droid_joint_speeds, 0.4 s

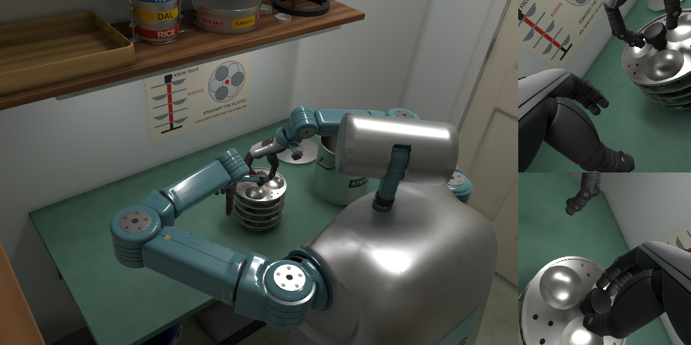R joints 96 37 -83 102 71 -62 29, 553 -81 181, 0 -1 -100, 76 64 -1, 36, tips 14 21 124, 21 72 125, 4 72 125. L joints 103 37 -90 117 60 -74 65, 511 79 192, 0 0 -100, -94 34 0, 70, tips 15 -5 124, 21 -89 126, 4 -89 125. Torso joints 249. Base. Camera -269 620 1042, 60 -51 -62, -61 -79 6

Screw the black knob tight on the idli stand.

[-0.16, -0.25, 0.31, -0.88, 1.30, -0.36, -2.66, 0.60, 0.002, -0.001, 0.000, 0.000, 0.000, 0.000, 0.000, 0.002, 0.000, 0.00, 0.00, 0.00, 0.00, 0.00, 0.00, 0.00, 0.27, 0.000, 0.000, 0.000, 0.000, 0.000, 0.000, 0.000, 0.000, 0.000, 0.000, 0.000, 0.000, 0.000]
